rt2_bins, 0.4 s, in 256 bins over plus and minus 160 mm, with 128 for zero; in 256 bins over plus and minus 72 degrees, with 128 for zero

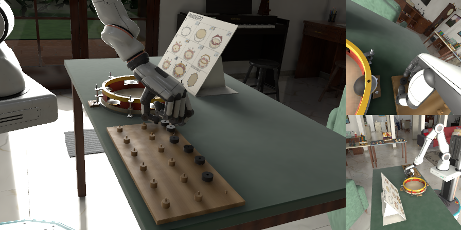R 447 -234 11, -1 0 -100, 57 -82 -1, 19, tips 24 38 154, 24 95 156, 9 61 105, -14 57 94, -30 55 85. Base. Camera -146 -936 426, 61 69 -38, 76 -64 6

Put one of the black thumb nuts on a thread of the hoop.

0 128 128 126 128 128 128 223 129 130 128 128 126 128 128 128 128 128 128 128 128 128 128 128 128 128
